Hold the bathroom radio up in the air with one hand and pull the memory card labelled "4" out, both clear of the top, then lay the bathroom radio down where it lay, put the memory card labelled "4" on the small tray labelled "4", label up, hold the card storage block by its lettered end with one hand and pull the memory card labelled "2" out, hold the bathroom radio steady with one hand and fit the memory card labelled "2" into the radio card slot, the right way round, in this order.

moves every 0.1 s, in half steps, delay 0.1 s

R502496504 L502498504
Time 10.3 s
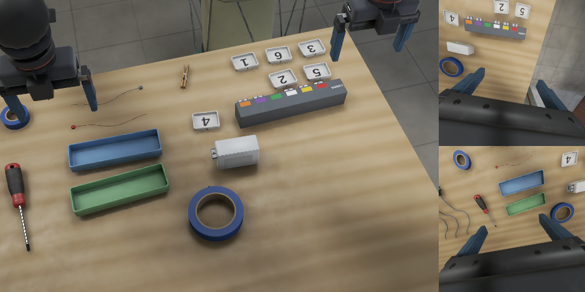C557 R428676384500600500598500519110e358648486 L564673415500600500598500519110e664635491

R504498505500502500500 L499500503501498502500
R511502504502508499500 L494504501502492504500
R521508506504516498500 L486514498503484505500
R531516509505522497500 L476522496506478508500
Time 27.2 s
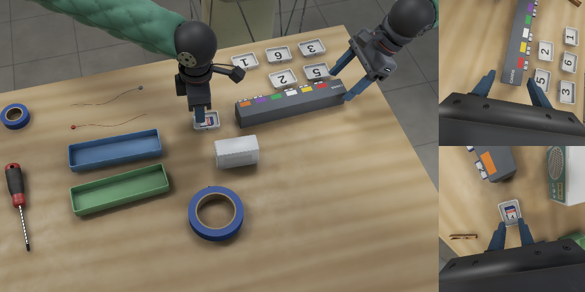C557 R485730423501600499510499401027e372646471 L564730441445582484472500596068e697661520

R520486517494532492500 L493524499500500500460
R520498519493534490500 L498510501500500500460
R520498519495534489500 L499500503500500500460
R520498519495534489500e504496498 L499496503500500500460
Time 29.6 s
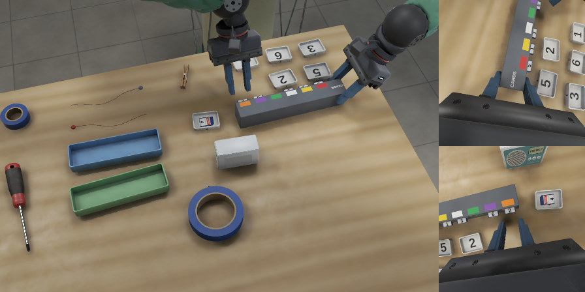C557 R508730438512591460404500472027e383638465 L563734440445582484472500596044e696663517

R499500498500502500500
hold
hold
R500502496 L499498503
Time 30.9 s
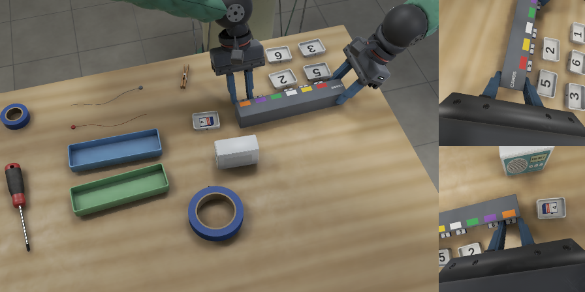C557 R509732433512591460404500472027e385639463 L563734440445582484472500596044e696664517

hold
hold
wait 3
R497498504 L498498501498496501500
R498498505 L500498500498494501500
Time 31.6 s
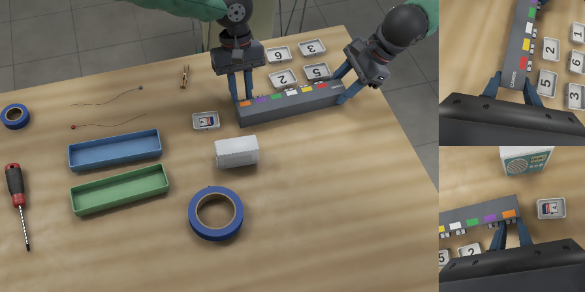C557 R509732433511591459404499472023e385639463 L563734440445582484472500596044e696663517

R497498508 L500498500501492502500
R497498512
R494498516
R494498521 L499498498498496501500e497498495
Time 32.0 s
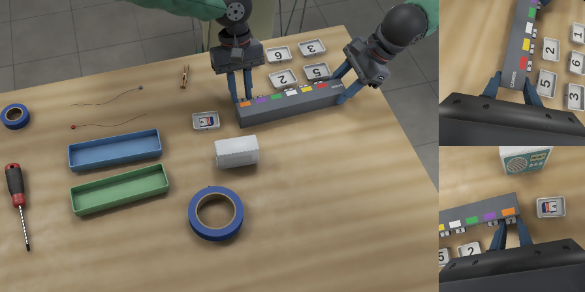C557 R509732434511590459404499472023e384639463 L563734440445582484471500596044e696663517

R493498526 L500498500498500501500e497500495
R493498528 L500498500500502500500
R494498523
R495498518 L499498503500502500500
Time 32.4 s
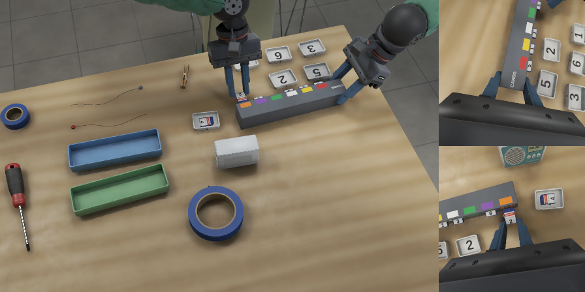C557 R508732439511590459404499472023e383639464 L563734440445582483471500596044e696663517

R496498511
hold
hold
hold
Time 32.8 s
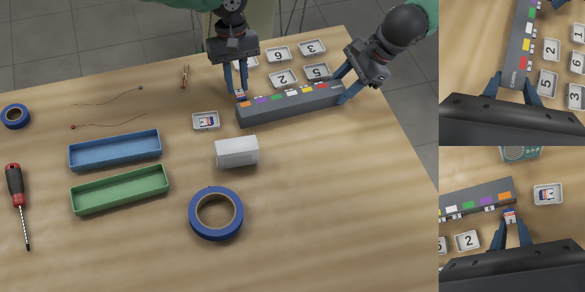C557 R507732441511591459404499472023e382640465 L563734440445582484472500596044e696663517

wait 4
R498482501499498498500e496494506 L499498503498502501522
R496464497499496498500e490488516
R494438492500490500500e480482528
R489424483500484500500 L499494503
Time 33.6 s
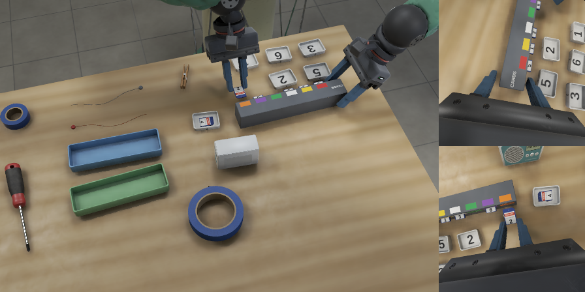C557 R506729441512590459404500471023e381638467 L563735440445582484472501596066e696663517

R484444472500474500500 L501484502
R477472462500466500500 L505468502
R474492455500462500500 L511442504
R475496454500460500500e463536520 L510424502e503476514
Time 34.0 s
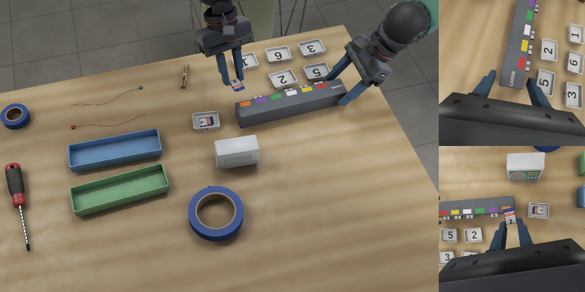C557 R503718434521591463413500451023e369641476 L564730440445582484472501596066e697662520

R477498458500462500500e474528515 L482432482
R475496459500462500500e475530512 L450450457502502499500
R474498457499462498500e478530511 L425476438502504499500
R474500457499462498500e485530505 L418492433500506500500
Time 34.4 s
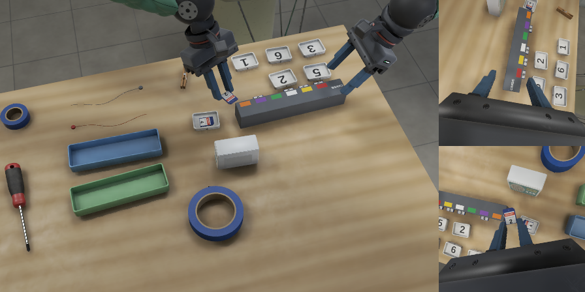C557 R498718425529591470428500431023e364646480 L560718436445582484473500596066e693656515

R475498459498460501500 L415498435
R476494460498460501500 L417496434498504501500
R477496462500462500500 L417496436498506501500
R476496460500462500500 L418496437e419508420
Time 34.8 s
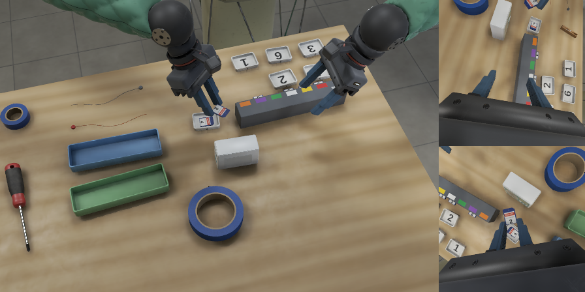C557 R493718416537591479451500413023e360652482 L542718421445582487477500597066e678654496

R476496460498460501500 L421498438498504501500e417508425
R475496459498460501500 L426498440498504501500e420510432
R476496460500462500500 L439498452498504501500
R477496462500462500500 L453494463
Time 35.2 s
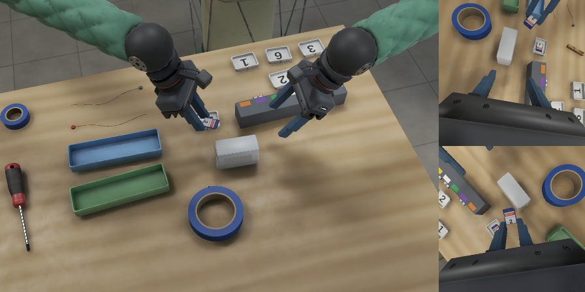C557 R487718407541591490477500403023e359656481 L525718407444582489480500598066e661654481

R478498464500462500500 L468496476
R478498464498466501500e520508472 L480496487500502500500
R481506469498470501500e522508472 L493496495
R484514477498476501500e519510475
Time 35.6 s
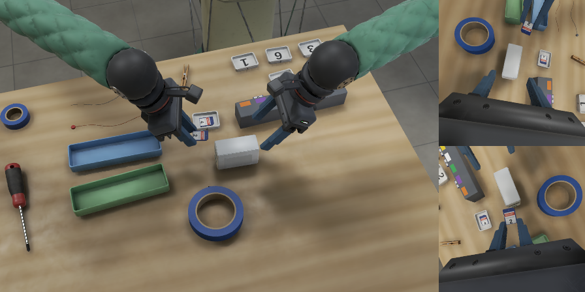C557 R482718398542591502505500400023e361659477 L517718401444582490482500598066e653655475

R490520485500486500500
R494518492500492500500 L501496502
R499508498
hold
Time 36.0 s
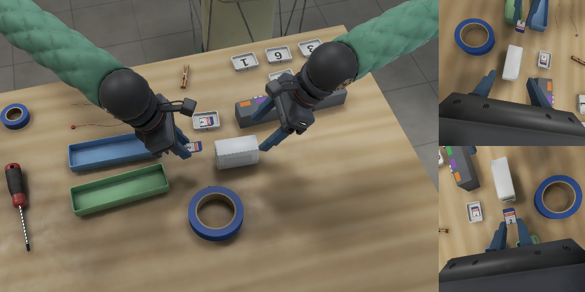C557 R479722394542591507517500402023e363661475 L516718400444582490482500598066e653655475

R502498504
hold
hold
L501498502
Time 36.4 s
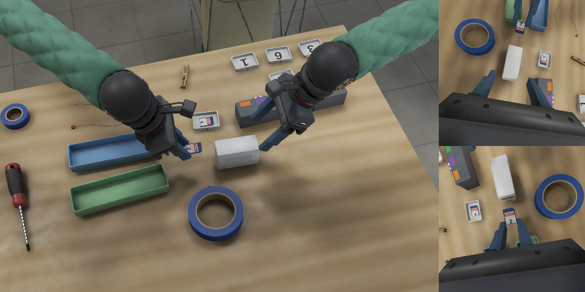C557 R479723394542591507518500402023e363661475 L516718400444582490482500598066e653655475

R504496503
hold
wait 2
R504500503 L499506503
R508506503 L496516502
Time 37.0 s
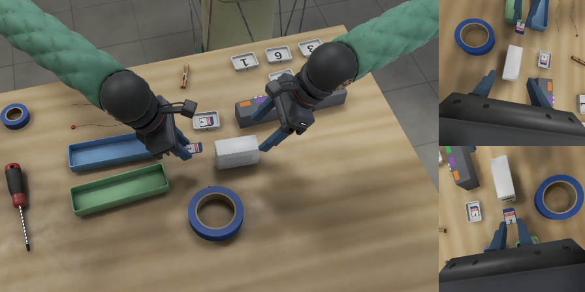C557 R480723394542591507518500402023e363661475 L516718400444582490482500598066e653656475

R512516503500498500500 L493532499
R517522503 L490542498500498500500
R517522503 L488544499
R515516504 L491536500
